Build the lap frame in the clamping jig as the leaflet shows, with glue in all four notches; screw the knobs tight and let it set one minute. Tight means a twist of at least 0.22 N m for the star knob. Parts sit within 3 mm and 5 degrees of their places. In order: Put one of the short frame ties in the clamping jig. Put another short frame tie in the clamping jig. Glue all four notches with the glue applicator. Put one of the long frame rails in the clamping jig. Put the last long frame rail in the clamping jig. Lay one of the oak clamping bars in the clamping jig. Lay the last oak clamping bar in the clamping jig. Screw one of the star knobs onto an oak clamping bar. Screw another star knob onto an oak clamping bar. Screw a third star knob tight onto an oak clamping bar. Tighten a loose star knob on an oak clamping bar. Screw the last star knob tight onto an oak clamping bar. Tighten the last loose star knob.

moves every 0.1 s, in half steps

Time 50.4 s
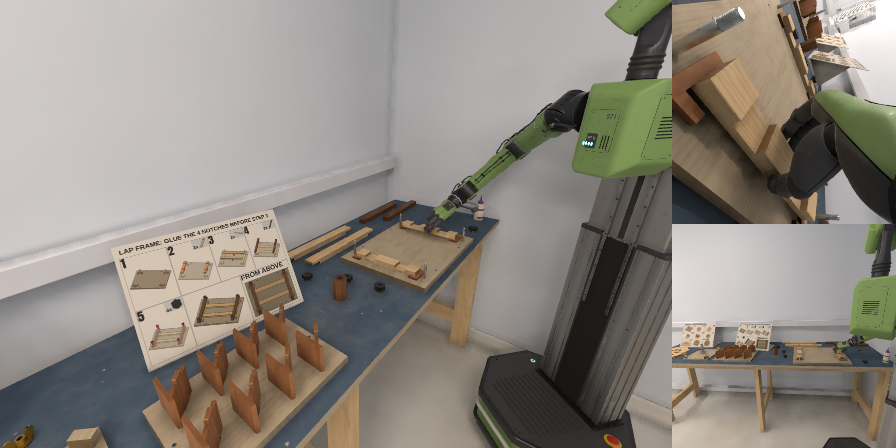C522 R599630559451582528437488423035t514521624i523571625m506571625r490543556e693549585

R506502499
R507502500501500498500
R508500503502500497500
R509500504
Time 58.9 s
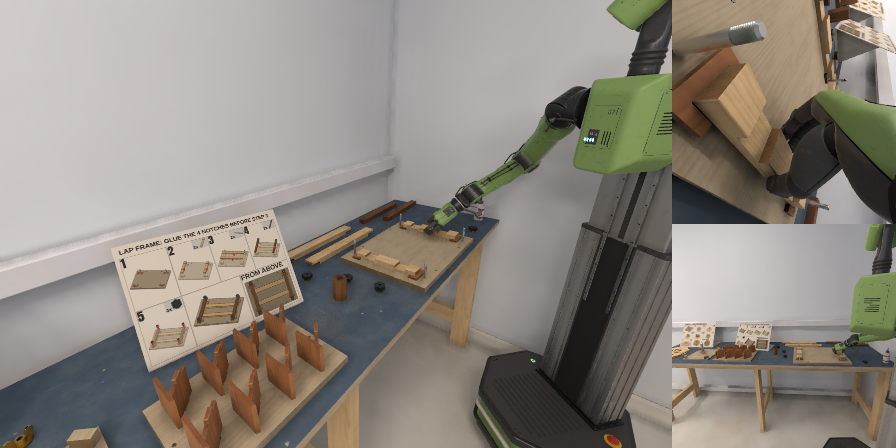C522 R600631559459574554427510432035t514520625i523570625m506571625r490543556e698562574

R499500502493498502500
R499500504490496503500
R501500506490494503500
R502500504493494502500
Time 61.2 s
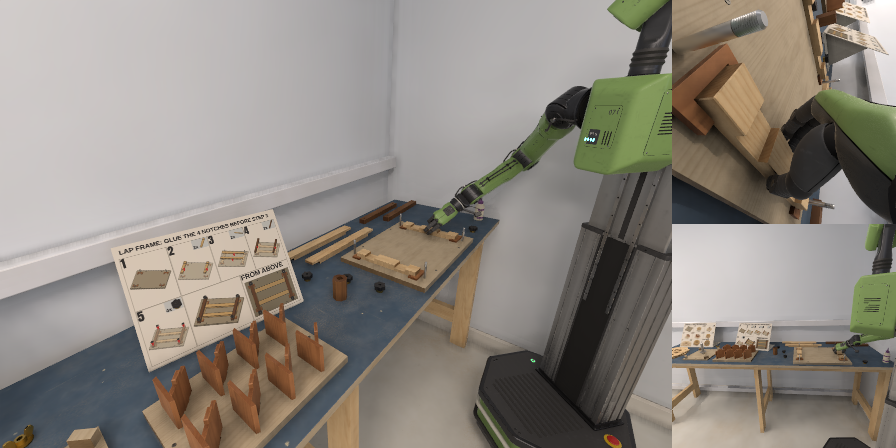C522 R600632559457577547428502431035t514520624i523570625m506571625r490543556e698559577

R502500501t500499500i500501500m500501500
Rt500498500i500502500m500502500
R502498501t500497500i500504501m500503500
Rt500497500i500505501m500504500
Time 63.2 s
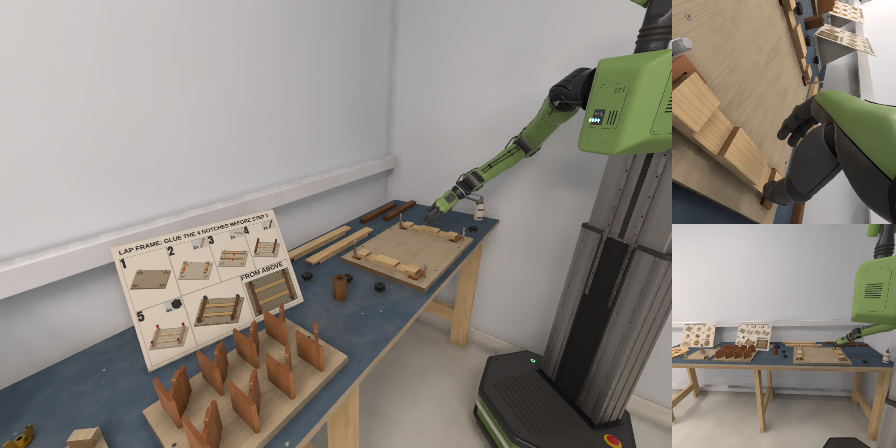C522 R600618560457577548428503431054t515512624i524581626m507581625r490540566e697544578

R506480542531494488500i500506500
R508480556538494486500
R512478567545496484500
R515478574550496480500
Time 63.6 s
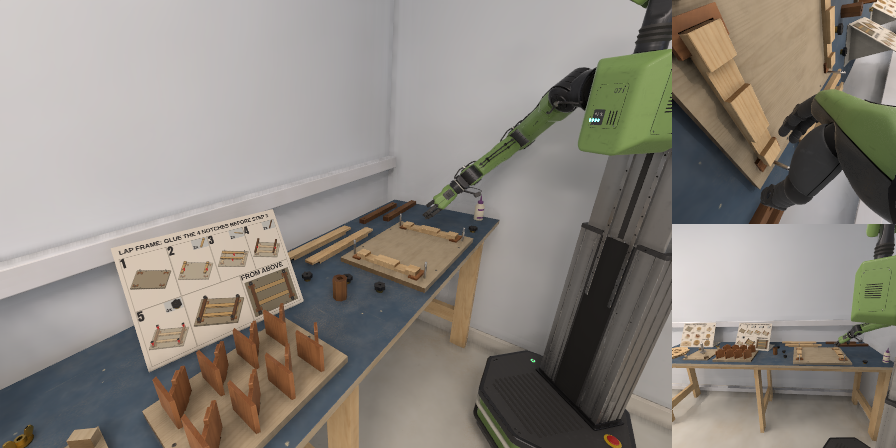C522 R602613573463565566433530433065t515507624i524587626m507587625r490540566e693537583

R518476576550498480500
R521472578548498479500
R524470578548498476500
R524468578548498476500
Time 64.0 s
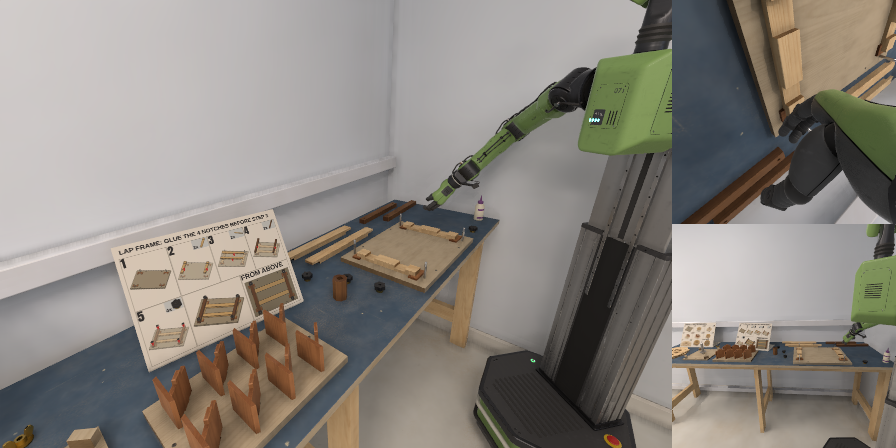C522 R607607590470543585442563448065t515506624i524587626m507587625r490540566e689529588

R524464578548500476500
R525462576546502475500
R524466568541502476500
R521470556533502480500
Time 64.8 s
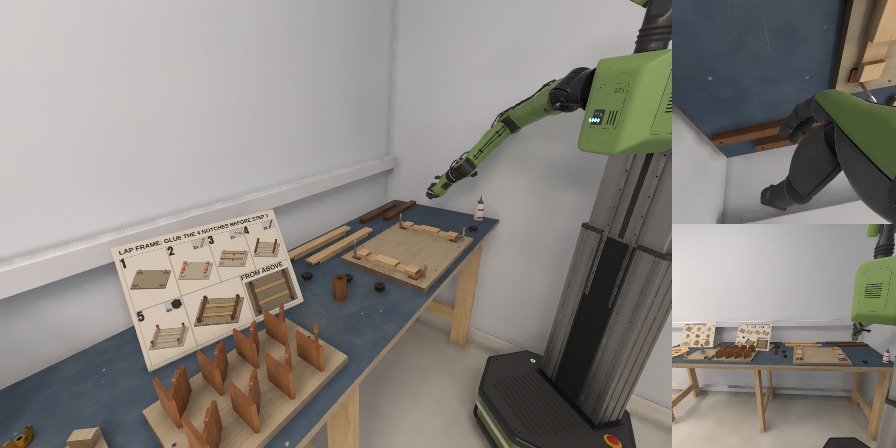C522 R614596610477511597461590480065t515506624i524587626m507587625r490540566e684522590

R500500500
B500500507
B500500520
R497498498 B500500536
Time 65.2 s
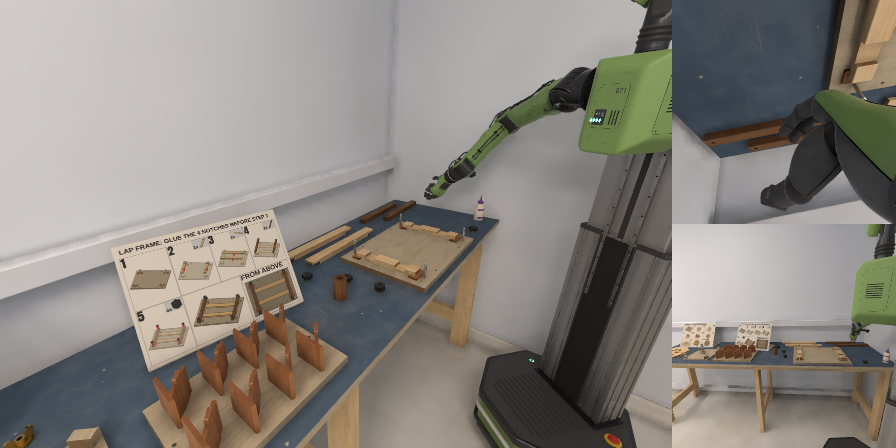C522 R611596608475511596461590479065t515506624i524587626m507587625r490540566e681522590

B500500550
R495500496 B500500561
B500500569
R500500497500500500500 B500500573
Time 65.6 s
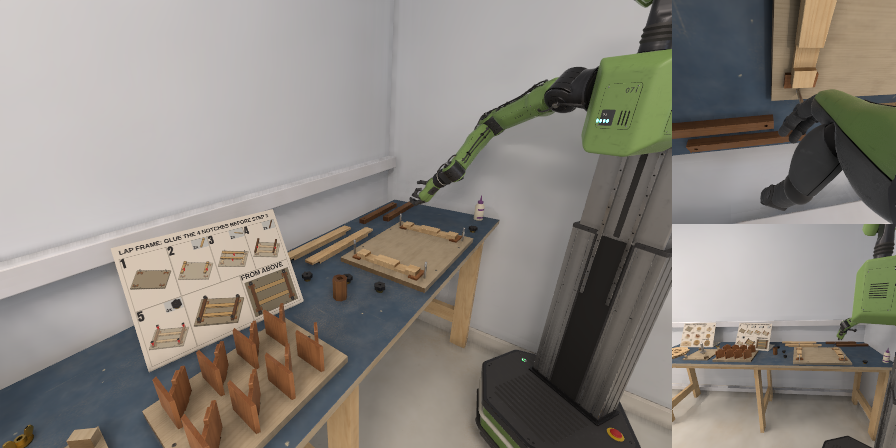C522 R589596589459511590465590473065t515506624i524587626m507587625r490540566e662523583

B500500575
B500500574
B500500569
B500500561
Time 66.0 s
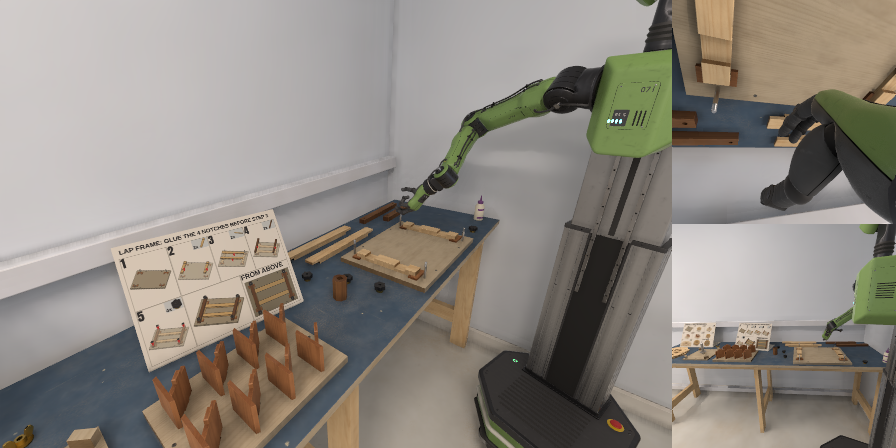C522 R564596557438511578472590465065t515506624i524587626m507587625r490540566e639523570

R501498502 B500500551
B500500538
B500500523
R502500504 B501500509
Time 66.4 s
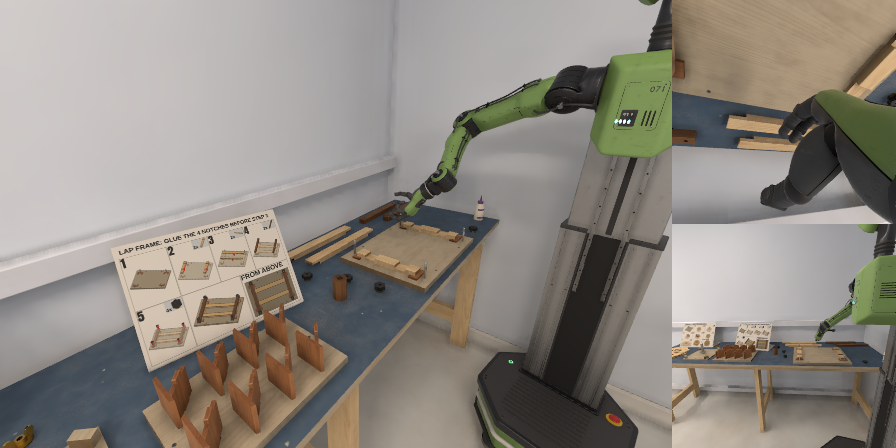C522 R556596542431511572476590463065t515506624i524587626m507587625r490540566e628523561

B506500501
R501500502 B514500499
B525500499
B535500500
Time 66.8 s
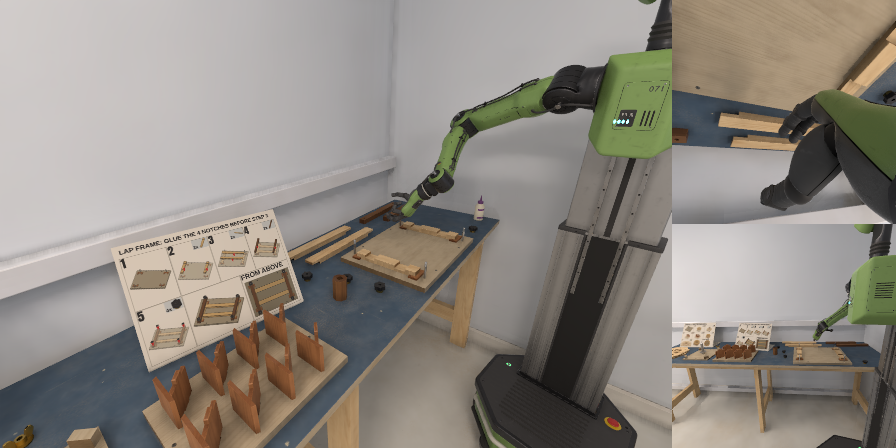C522 R551596539431511571476589463065t515506624i524587626m507587625r490540566e623522558

B543500500
B550500500
B558500500
B564500500
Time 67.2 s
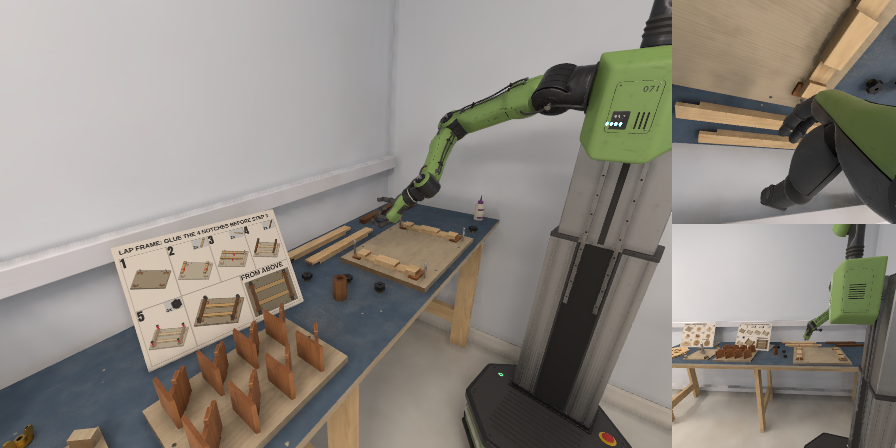C522 R537596526431511571476590463065t515506624i524587626m507587625r490540566e607522544

B567500500
B569500500
B571500500
B571500500
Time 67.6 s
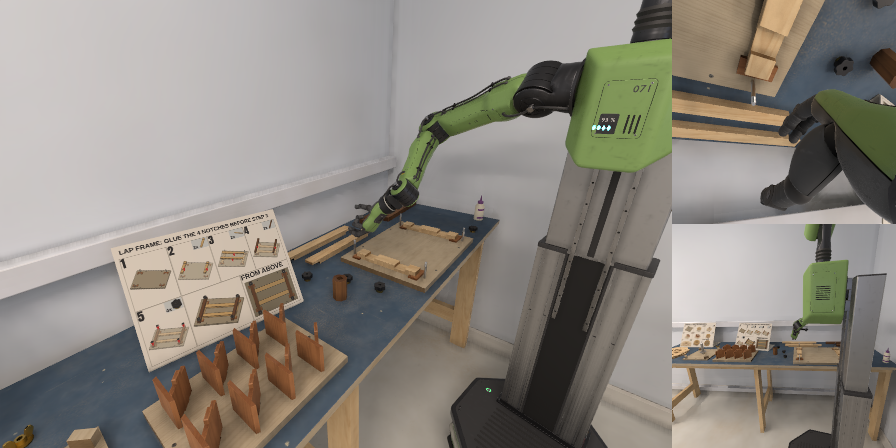C522 R514596506431511571476590463065t515506624i524587626m507587625r490540566e585522525

B568500500
B564500500
B559500500
B553500500
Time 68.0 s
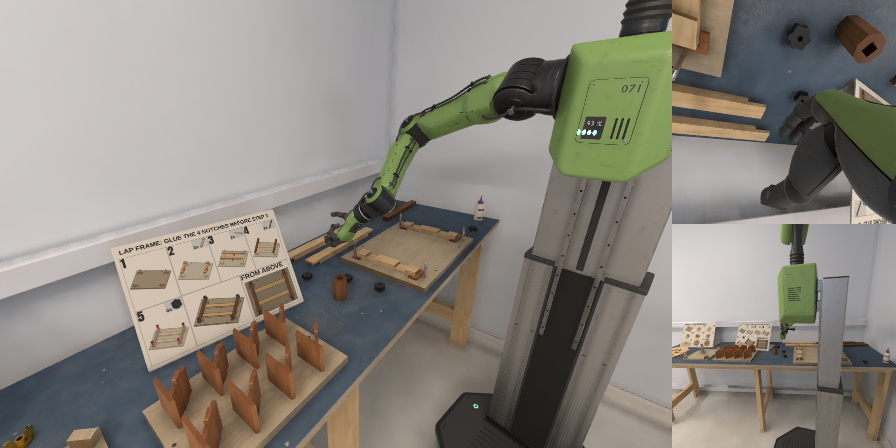C522 R493596488431511572476590463065t515506624i524587626m507587625r490540566e564522507

B547500500
B538500500
B529500500
B519500500
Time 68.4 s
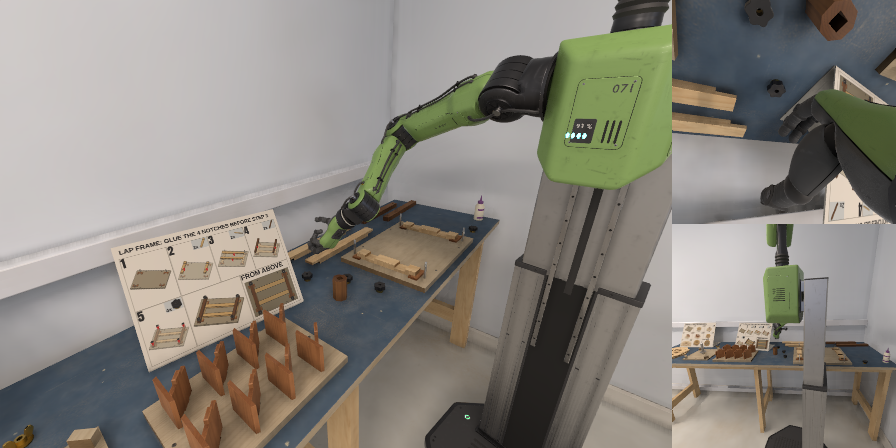C522 R479596476431511572476590463065t515506624i524587626m507587625r490540566e551522496

B509500500
B502500496
B499500487
B499500476
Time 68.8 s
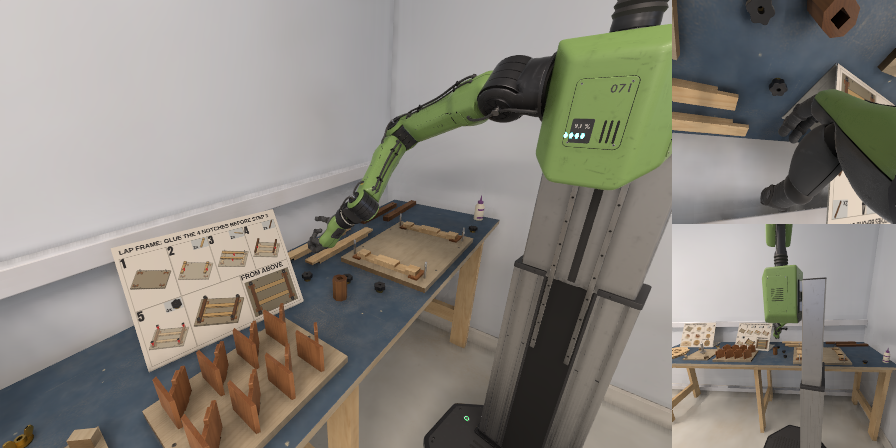C522 R481596480433511573475590463065t515506624i524587626m507587625r490540566e551522496

R501500502 B500500464
R501500502 B500500455
B500500445
B500500438
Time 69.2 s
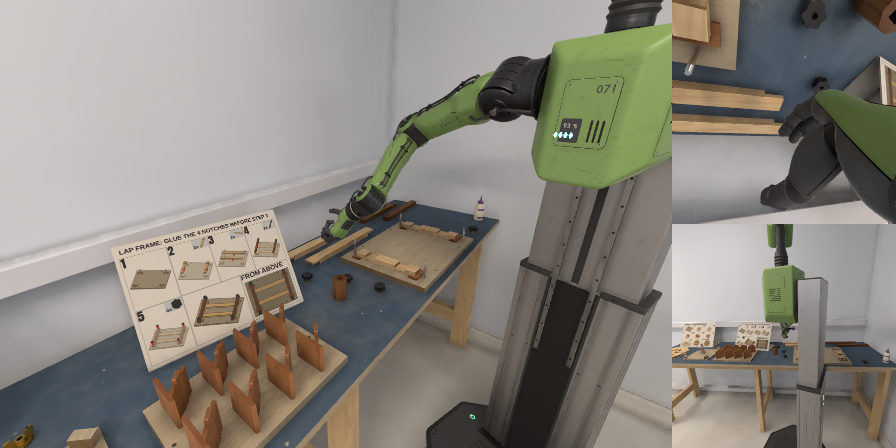C522 R493596500444511582470590467065t515506624i524587626m507587625r490540566e563522505

R504498502 B500500431
B500500425
B500500422
R500500500 B500500419
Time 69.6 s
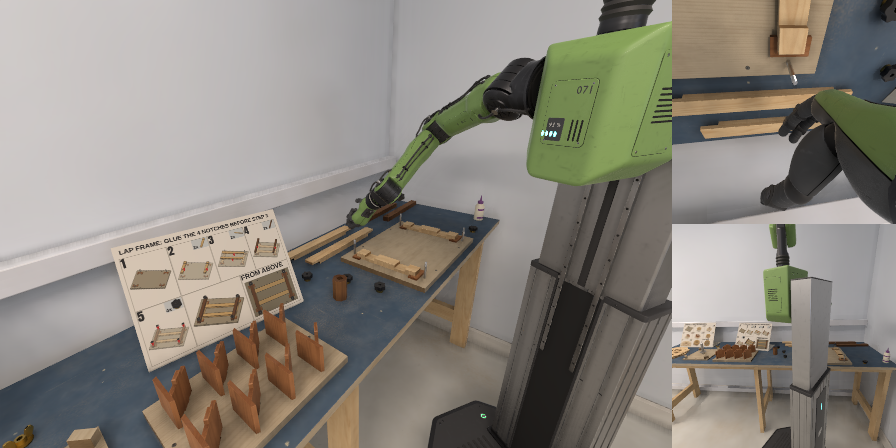C522 R518596529463511592464590475065t515506624i524587626m507587625r490540566e586521518

B500500418
B500500420
B500500422
B500500426
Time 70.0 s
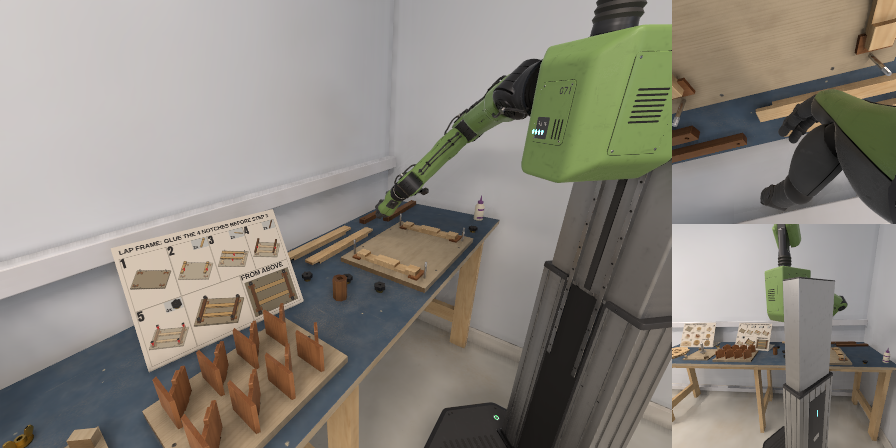C522 R550596552485511598459590484065t515506624i524587626m507587625r490540566e614521525

B500500431
B500500438
B500500446
B500500456
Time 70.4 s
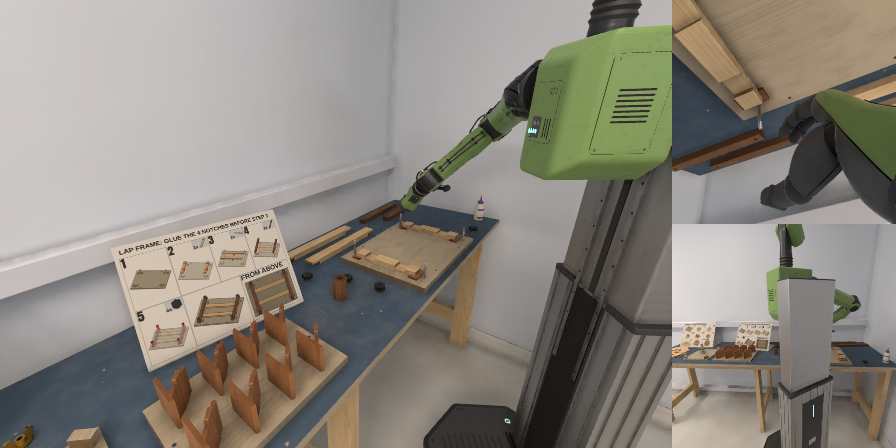C522 R577596564503511599456590491065t515506624i524587626m507587625r490540566e637521527

B500500466
R496500499 B500500476
B500500487
R497500497
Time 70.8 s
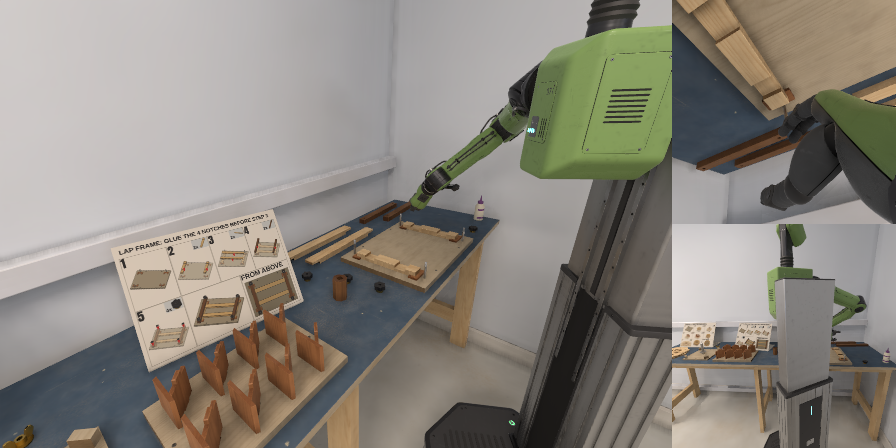C522 R587596567509511599456590494065t515506624i524587626m507587625r490540566e646522526

hold
hold
hold
hold
R517504512504498489500
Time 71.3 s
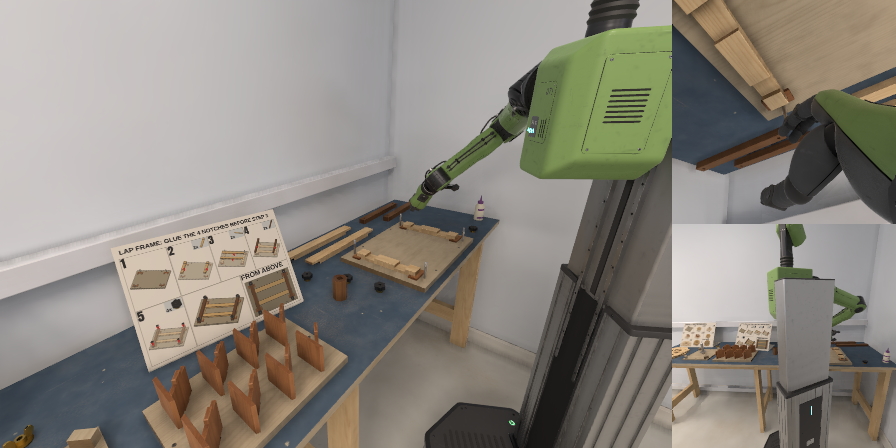C522 R587596567509511599456590494065t515506624i524587626m507587625r490540566e647522525

R535506528509496473500
R553510543513494460500
R567510554514492452500
R577510559514492444500
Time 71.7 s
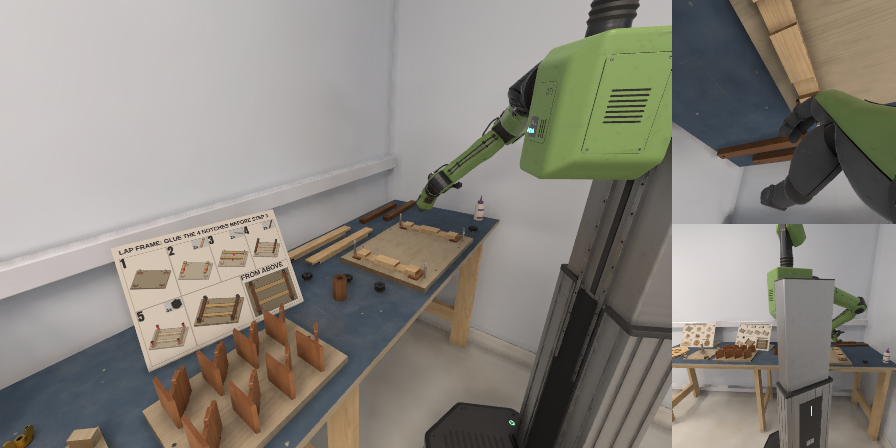C522 R595597574507503600476597499065t515506624i524587626m507587625r490540566e648523524

R581508561513494441500
R584506559509494440500
R584504557507494439500
R587502556504494438500
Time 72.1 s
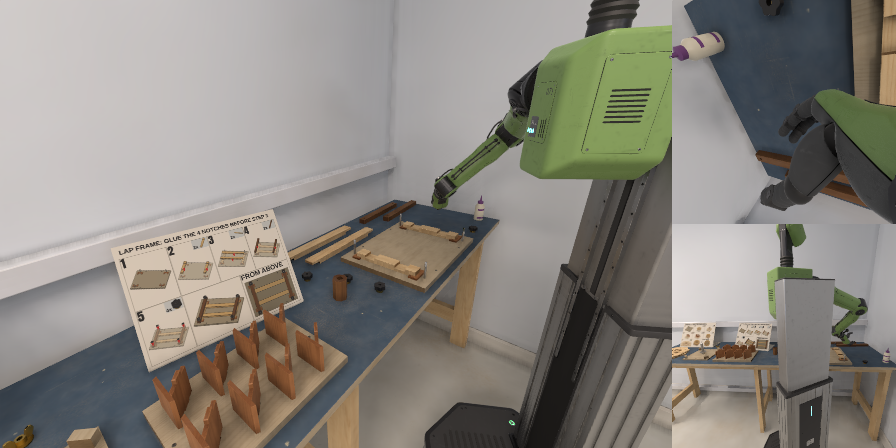C522 R614598588499493600525597507065t515506624i524587626m507587625r490540566e651526522

R585500554501496439500
R585496554499498439500
R585492554497498440500
R586490552493500439500
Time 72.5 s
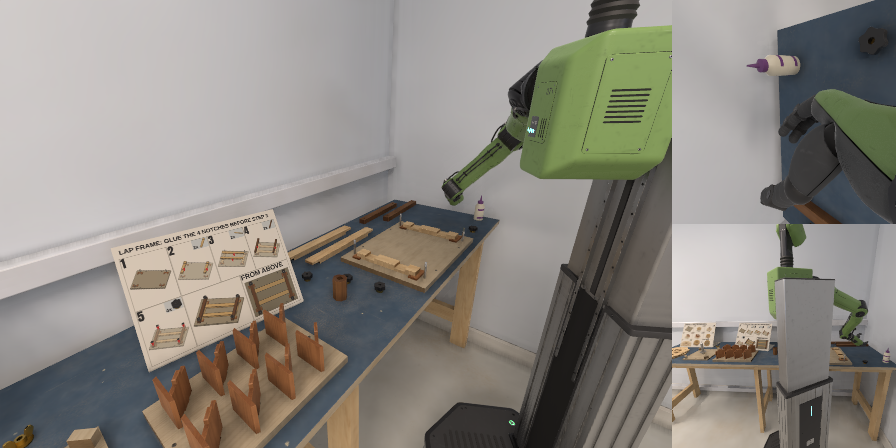C522 R633598600494495600565576508065t515506624i524587626m507587625r490540566e653528520

R587490548490502440500
R590490540486502441500
R591490530483504442500
R595494519482504441500
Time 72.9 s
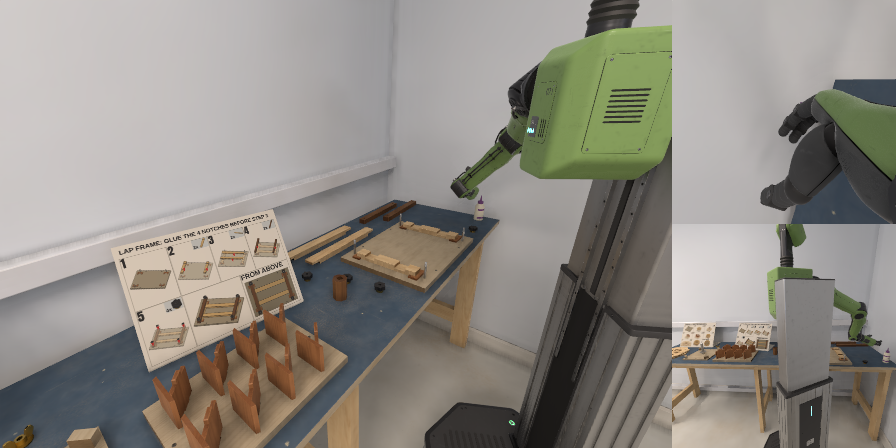C522 R652596608496508600591541501065t515506624i524587626m507587625r490540566e653532519

R594498510476504444500
R585506503476502452500
R573514497475502462500
R552522494477500475500
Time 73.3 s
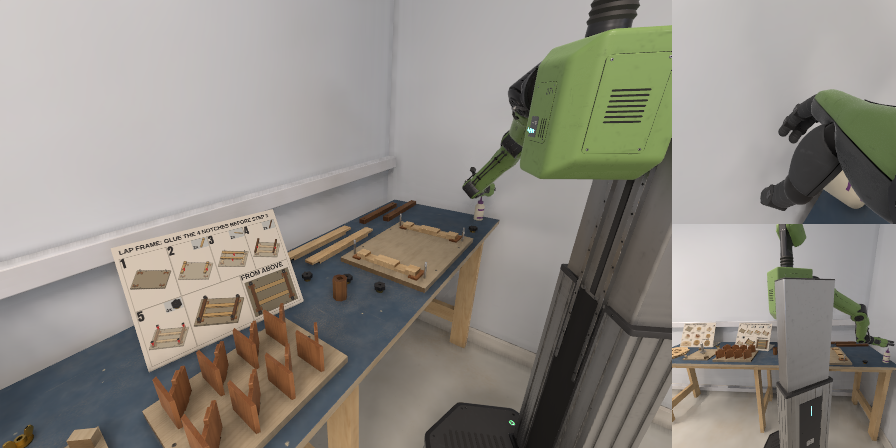C522 R671598609503526597600507495065t515506624i524587626m507587625r490540566e655534516

R532526494482498485500
R514518496489498494500
R504506499
hold
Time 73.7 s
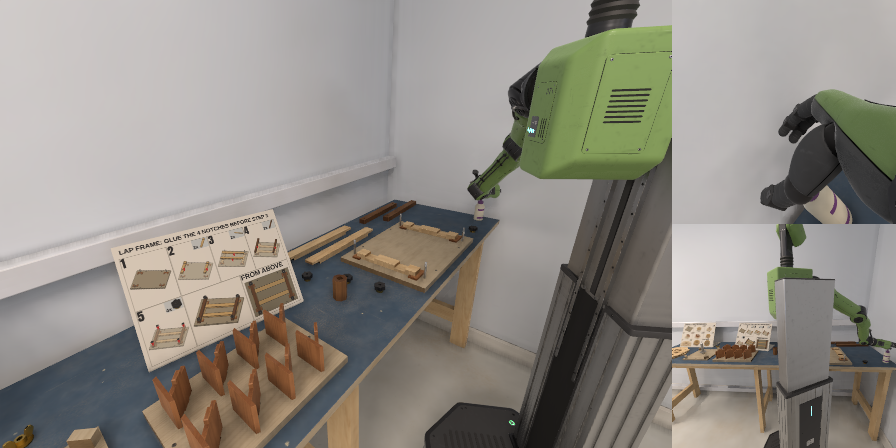C522 R675602608504534594600500496065t515506624i524587626m507587625r490540566e655536515

hold
R493502496
R489502494
R491500495
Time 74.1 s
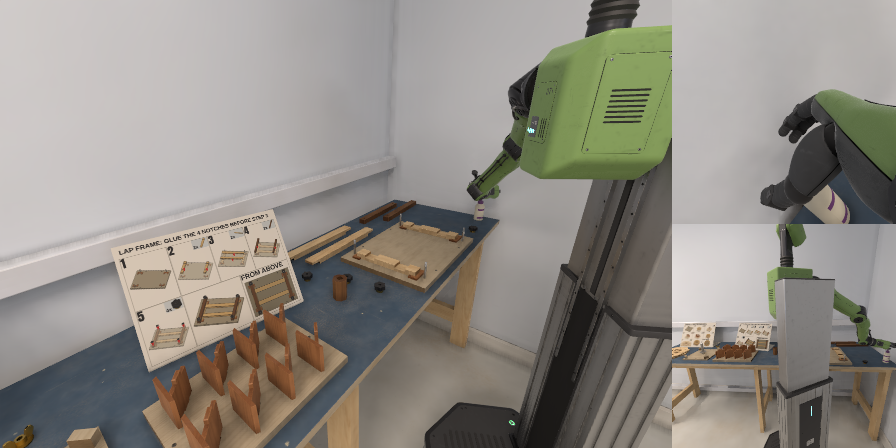C522 R674602608504534594600500496065t515506624i524587626m507587625r490540566e655536515

R496500499
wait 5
R501500498
hold
hold
hold
R500502500
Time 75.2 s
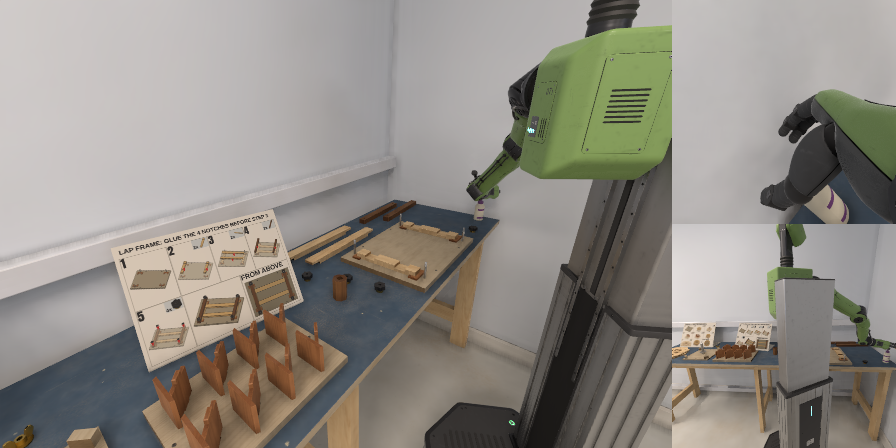C522 R674603607504534594600500496065t515506624i524587626m507587625r490540566e656536515

R500514500e500516500
R501530498e500532500
R500544500e498546499
R499554502e494552498
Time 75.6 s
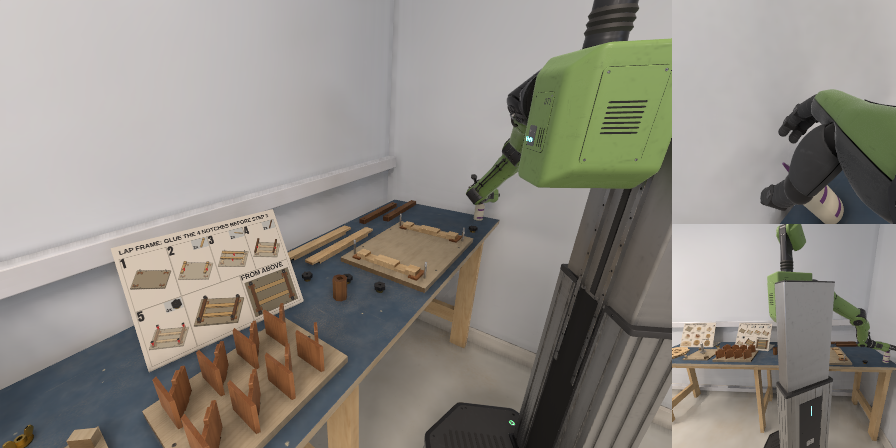C522 R674608607504534594600500496065t515506624i524587626m507587625r490540566e656542515

R500556500e494554498
R501552498e496550499
R500548500503500499500e496548499
R500548500e496548499
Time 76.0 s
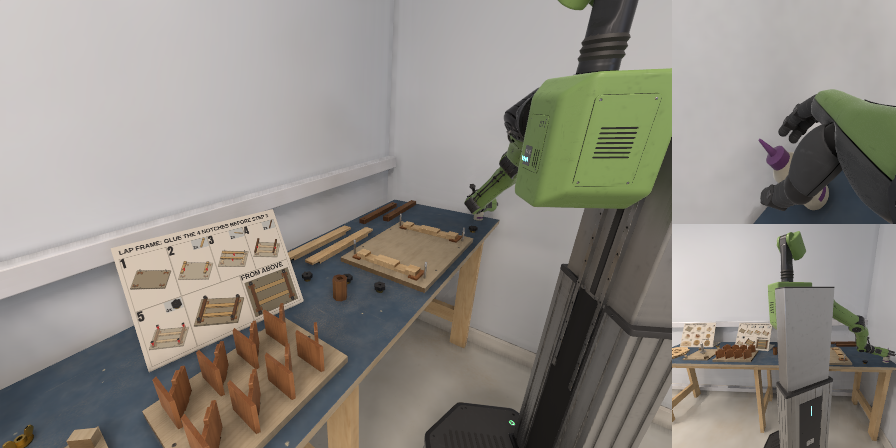C522 R674619607504535594600501495065t515506624i524587626m507587625r490540566e655553515

R500548500e498546499
R500542500e502544501
R500532500e503534503
hold
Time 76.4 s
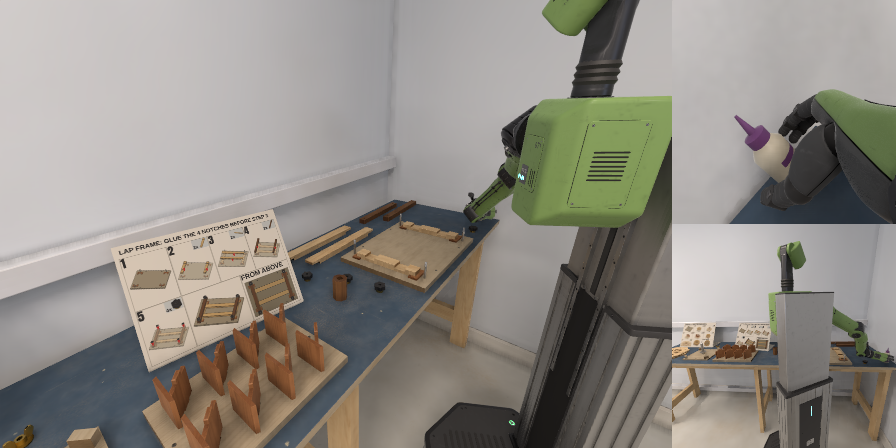C522 R674627607504534594600500495065t515506624i524587626m507587625r490540566e655562515

R500502500
hold
hold
hold
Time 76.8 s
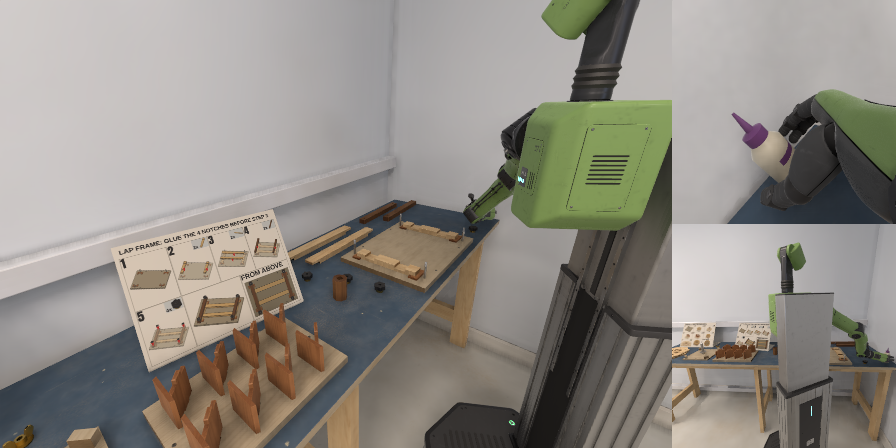C522 R674628607504534594600500496065t515506624i524587626m507587625r490540566e655562515

hold
R500494500
R500480500e500482500
R500464500e500464500
R499448497e502452501
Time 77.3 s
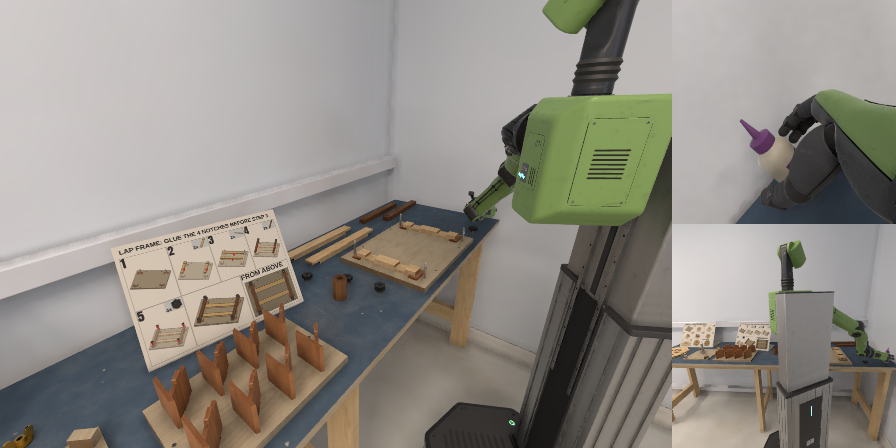C522 R674625608504534594600500496065t515506624i524587626m507587625r490540566e655559515

R499442496e506446502
R501444498e503448503
R500450500e500454500
R500450500e500454500
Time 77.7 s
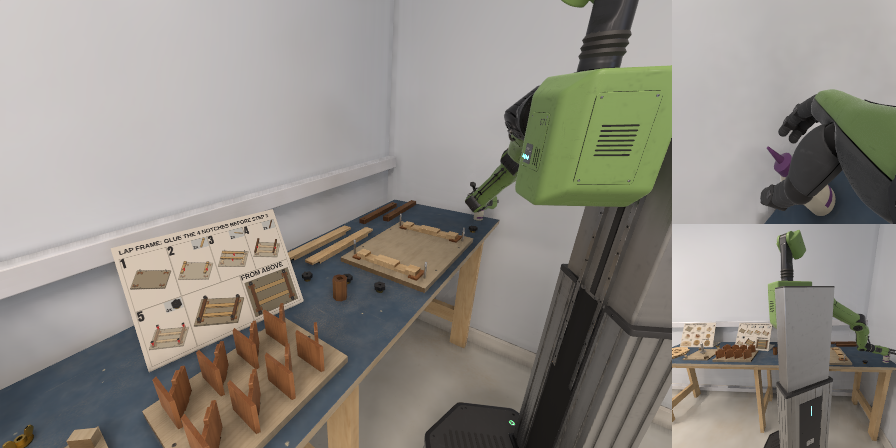C522 R674613608504533594600500496065t515506624i524587626m507587625r490540566e656548515

R501450498e500454500
R501454498e500456500
R501464498e497462497
R499478497e496478499
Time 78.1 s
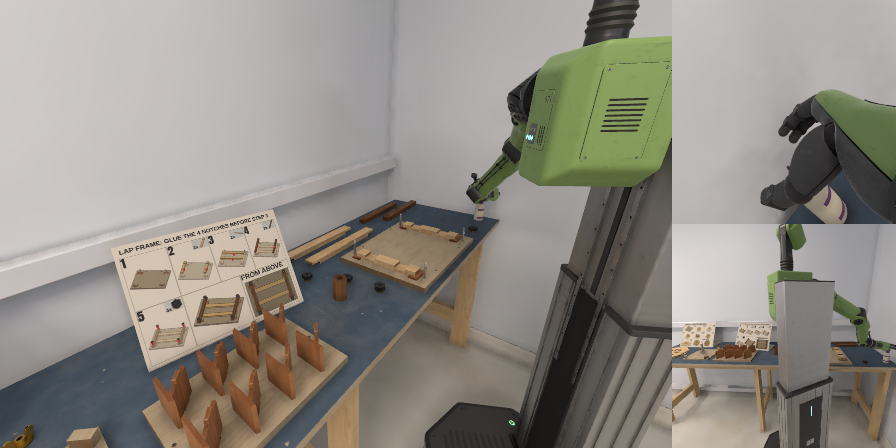C522 R674605608504533594600500496065t515506624i524587626m507587625r490540566e656538515

hold
R500502500
hold
hold
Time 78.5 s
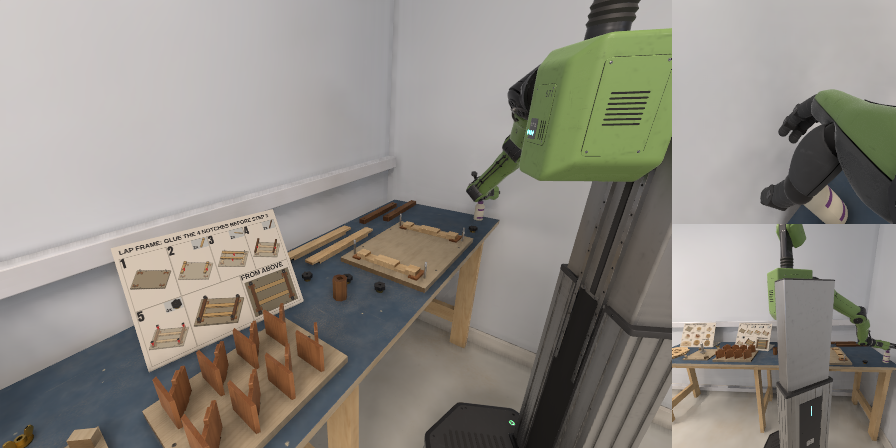C522 R674604607504534594600500496065t515506624i524587626m507587625r490540566e655537515

R500498500
R501496503
R503496505
hold
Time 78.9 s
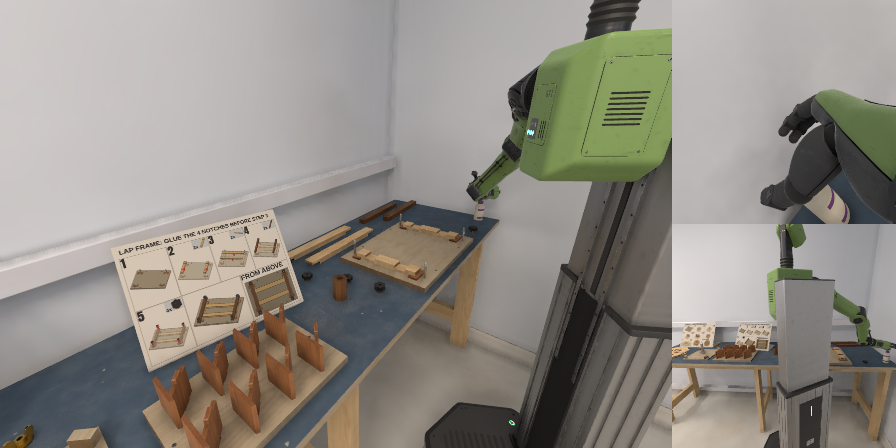C522 R674603608504534594600500496065t515506624i524587626m507587625r490540566e655537515

hold
hold
R500502500
R500514500e498516499
R500530500e500532500
